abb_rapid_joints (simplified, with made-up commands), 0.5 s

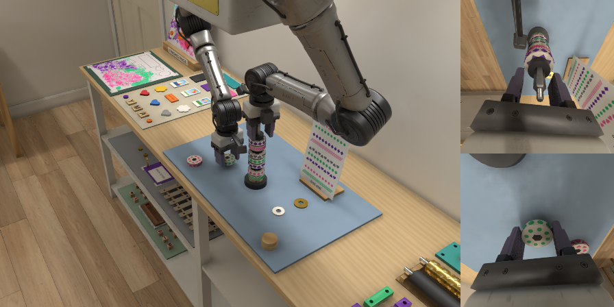R joints -29 26 -66 88 -20 -55 -15, -82 -127 841, 0 0 -100, 100 7 0, 51. L joints -28 21 -83 113 -25 -89 -18, -103 14 1008, 0 0 -100, -98 21 0, 45. Torso joints 759. Camera 592 902 1737, -45 -68 -58, -83 55 0
T_ROB_R: MoveAbsJ [-29.0,26.2,-65.6,88.2,-20.1,-54.7,-14.8], v10, fine, tool0;
T_ROB_R: g_MoveTo 50.8;
T_ROB_L: MoveAbsJ [-27.8,20.9,-83.4,112.6,-25.3,-88.6,-18.1], v10, fine, tool0;
T_ROB_L: g_MoveTo 45.2;
Set_torso [759.3];

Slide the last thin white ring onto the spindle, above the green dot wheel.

T_ROB_R: MoveAbsJ [-35.3,31.0,-67.6,112.4,-22.8,-72.6,-16.7], v300, fine, tool0;
T_ROB_R: g_MoveTo 48.2;
T_ROB_L: MoveAbsJ [-26.6,35.0,-79.6,116.6,-20.7,-78.5,-15.4], v300, fine, tool0;
T_ROB_L: g_MoveTo 50.2;
